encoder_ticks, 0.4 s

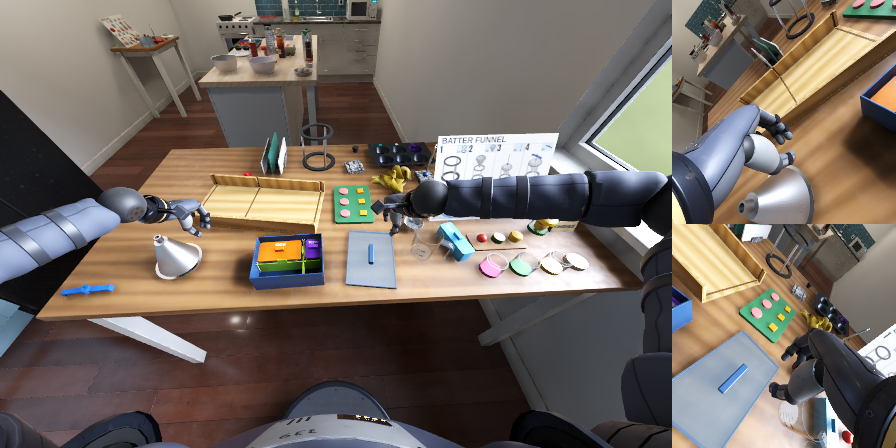R joints 97 44 -117 109 49 -51 75, 563 -158 138, 0 0 -100, 99 17 0, 25, tips 15 18 125, 15 74 125, 6 43 74, -10 40 66, -22 39 59. L joints 69 74 -83 97 69 -42 23, 559 401 125, 0 0 -100, -99 14 0, 17, tips 15 -31 124, 24 -62 125, 6 -63 125, -10 -40 66, -22 -39 59. Torso joints 768. Base. Head 0 49. Camera 129 0 636, 66 0 -75, 0 -100 0
3156,2546,719,3287,2606,1465,2904,25,15,18,125,15,74,125,6,43,74,-10,40,66,-22,39,59,2833,2888,1100,3157,2829,1565,2313,17,15,-31,124,24,-62,125,6,-63,125,-10,-40,66,-22,-39,59,768,0,0,2048,2047,2602

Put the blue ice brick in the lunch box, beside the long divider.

3191,2690,670,3242,2706,1598,2665,24,15,20,125,15,74,125,6,43,75,-10,40,66,-21,39,59,2833,2888,1100,3156,2828,1565,2313,17,15,-31,124,24,-62,125,6,-62,125,-10,-40,65,-21,-39,59,768,0,0,2048,2047,2602
